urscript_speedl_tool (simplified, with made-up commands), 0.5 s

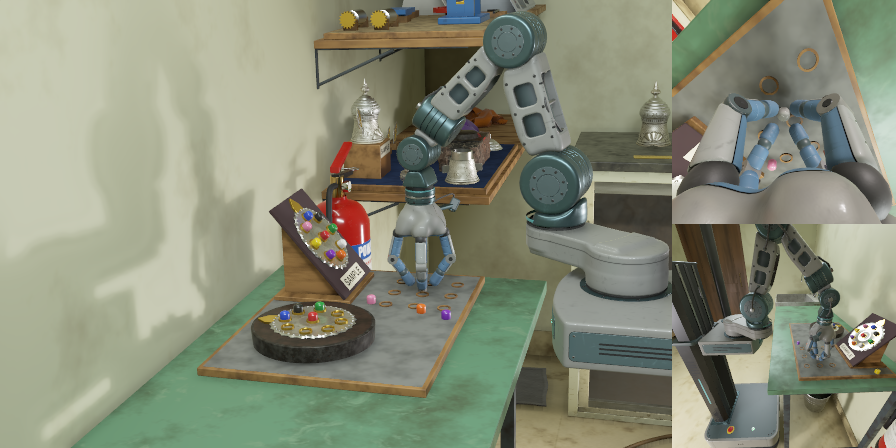R 145 644 1858, 0 100 0, -10 0 -100, 28, tips 0 -23 157, 24 0 158, 0 24 157, -23 0 157. Base. Camera 688, -1 27 96, 100 5 0

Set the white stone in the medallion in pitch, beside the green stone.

speedl(in_tool([0.000, 0.000, 0.015, 0.00, 0.00, 0.01]), a=5)
rq_move(212)
set_thumb([0.000, 0.004, 0.000])
set_index([-0.005, 0.000, 0.000])
set_middle([0.000, -0.004, 0.000])
set_ring([0.003, 0.000, 0.000])
set_base([0.000, 0.000, 0.000])
